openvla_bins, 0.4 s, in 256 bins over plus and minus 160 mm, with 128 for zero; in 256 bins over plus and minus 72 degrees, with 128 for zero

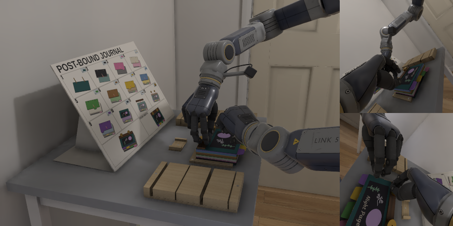R 91 67 857, 3 94 33, -55 30 -78, 0, tips 28 48 119, 25 54 126, 6 57 125, -10 43 56, -22 41 51. L 156 52 803, -17 43 88, 21 89 -40, 13, tips 15 -32 125, 23 -61 125, 6 -60 125, -10 -40 66, -21 -39 60. Base. Camera 414, -3 -94 -34

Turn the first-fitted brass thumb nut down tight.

128 128 128 128 128 128 1 128 130 127 128 127 128 128 127 127 128 128 128 128 128 128 128 128 128 128 128 128 34 128 128 128 128 128 128 128 128 128 128 128 128 128 128 128 128 128 128
